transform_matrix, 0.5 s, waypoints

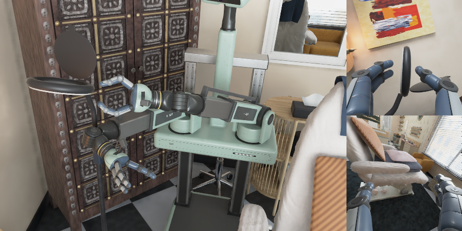R 666 -205 1092, 42 86 -29, 89 -33 32, 126, tips 0 -75 146, 12 74 147, -12 74 147. L 627 -327 1369, 44 -88 19, -33 3 94, 46, tips 0 32 145, 12 -31 146, -12 -31 146. Camera 1454 57 1772, -87 -17 -47, -21 98 3
right matrix: -0.179 0.888 0.423 0.666 0.393 -0.330 0.858 -0.205 0.902 0.320 -0.290 1.092; gripper: 0.126; thumb: 0.000 -0.075 0.146; index: 0.012 0.074 0.147; middle: -0.012 0.074 0.147
left matrix: 0.834 -0.331 0.441 0.627 0.478 0.034 -0.878 -0.327 0.276 0.943 0.186 1.369; gripper: 0.046; thumb: 0.000 0.032 0.145; index: 0.012 -0.031 0.146; middle: -0.012 -0.031 0.146

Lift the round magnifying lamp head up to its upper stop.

left matrix: 0.841 -0.323 0.435 0.645 0.470 0.037 -0.882 -0.386 0.268 0.946 0.183 1.383
